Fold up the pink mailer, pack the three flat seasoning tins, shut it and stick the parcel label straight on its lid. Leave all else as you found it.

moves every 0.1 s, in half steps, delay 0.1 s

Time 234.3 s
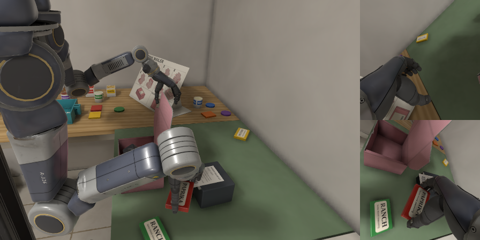C527 R500609356501600500518500598091t515495624i521600625m504601626r487601622l473595607e436600332 L487599487500600500401500489068t514495625i521411625m504412625r488411622l473411609e391580477

R389502506500482502500e401462389
R399504541501480502500e426458408
R420504575501480502500
R443504597501482502500
R457504607502484500500
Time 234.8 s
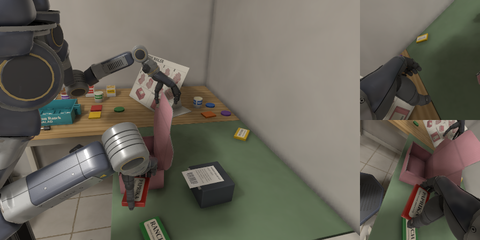C527 R472610362500600499500501600091t515495624i521600625m504601626r488601621l473595607e415592306 L487599487500600500401500489068t514495625i521411625m504412625r488411622l473411609e391580477

R463504610502484500500t501518502r500496501
R466504613502484500500
R470504614500484500500
R483506613500484498500
R497508613502484499500
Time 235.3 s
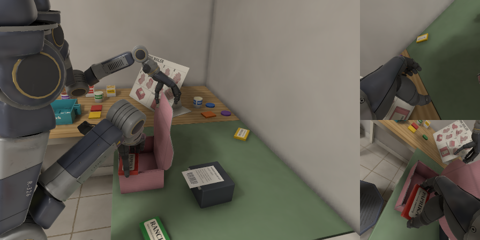C527 R462611392500600499485501599091t515495624i521600625m504601626r488600622l473595607e430598315 L488599487500600500401500489068t514495625i521411625m504412625r488411622l473411609e391580477

R509524591502486500500
R514544559502492500500
R514558528502496500500
R512564509
R510560500
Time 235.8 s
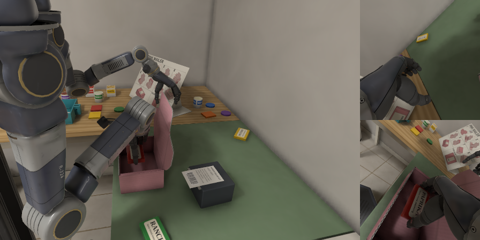C527 R464620413500600499474501597091t515495624i521600625m504601626r488600622l473595607e438600329 L487599487500600500401500489068t514495625i521411625m504412625r488411622l473411609e391580477

R507550498
R505542497
R502536499
R499524498
hold
